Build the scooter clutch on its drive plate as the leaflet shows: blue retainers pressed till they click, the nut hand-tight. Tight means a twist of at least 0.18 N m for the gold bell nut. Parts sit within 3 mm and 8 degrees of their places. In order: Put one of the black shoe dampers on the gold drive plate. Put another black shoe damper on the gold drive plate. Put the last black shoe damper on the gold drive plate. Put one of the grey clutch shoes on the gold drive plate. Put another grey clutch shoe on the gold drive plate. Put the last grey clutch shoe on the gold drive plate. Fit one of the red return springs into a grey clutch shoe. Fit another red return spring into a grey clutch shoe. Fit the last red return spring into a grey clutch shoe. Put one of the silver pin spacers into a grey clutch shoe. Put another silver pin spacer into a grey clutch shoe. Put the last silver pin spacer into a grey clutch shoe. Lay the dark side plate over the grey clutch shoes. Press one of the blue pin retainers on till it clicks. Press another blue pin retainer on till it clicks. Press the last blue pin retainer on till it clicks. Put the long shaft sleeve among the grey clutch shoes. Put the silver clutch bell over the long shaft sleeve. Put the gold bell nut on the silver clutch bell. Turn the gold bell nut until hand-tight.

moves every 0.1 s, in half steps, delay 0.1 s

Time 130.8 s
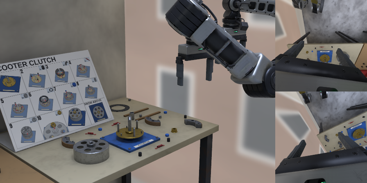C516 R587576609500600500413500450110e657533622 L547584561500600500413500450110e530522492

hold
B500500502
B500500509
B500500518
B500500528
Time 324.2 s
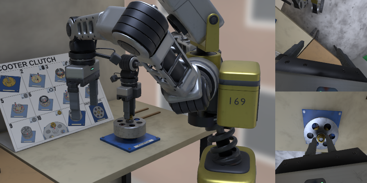C516 R491630607500600500532500595030e542566657 L464584490500600500472500404110e500522428

R500500500500394500500
R498500500500396500500
R500500500500396500500
R500500500500394500500
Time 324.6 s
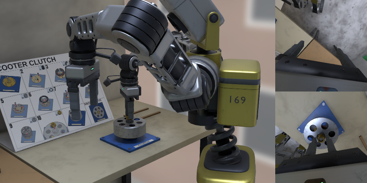C516 R491630607500600500463500593030e542565657 L464584490500600500472500404110e500521428

R500500500500394500500e500496500
R500500500500394500500
R500500500500394500500
R500500500500394500500
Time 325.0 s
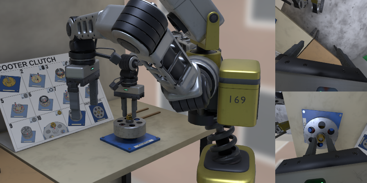C516 R491630607500600500404500528030e542565657 L464584490500600500472500404110e500521428

R500500500500394500500e500494500
R500500500500394500500
R500500500500394500500
R500500500500394498500
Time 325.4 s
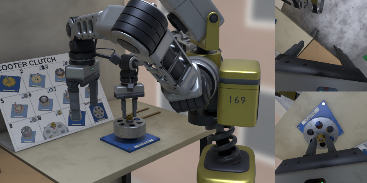C516 R491630607500600500413500450030e542565657 L464584490500600500472500404110e500521428

R500500500500396500500
R500500500500396500500e498494498
R502500500500394500500
R500500500500394500500
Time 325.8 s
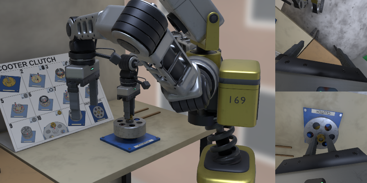C516 R491630607500600500475500403030e542564657 L464584490500600500472500404110e500522428

R500500500500402500500
R500500500500438500500
R500500500
hold
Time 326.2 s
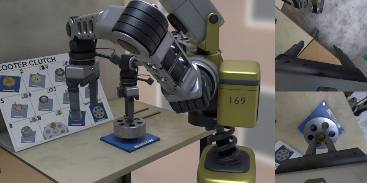C516 R491630607500600500531500405030e542565657 L464584490500600500472500404110e500522428

R500500500500500500470
hold
hold
hold
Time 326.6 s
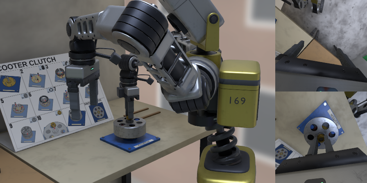C516 R491630607500600500532500405021e542565657 L464584490500600500472500404110e500522428

R500500500500508500500
R500500500500546500500
R500500500500584500500e500494500
R500500500500602500500
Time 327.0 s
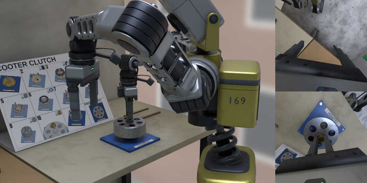C516 R491630607500600500509500400021e542565657 L464584490500600500472500404110e500522428

R500500500500606500500
R500500500500606500500
R500500500500606500500
R500500500500606500500e500496498
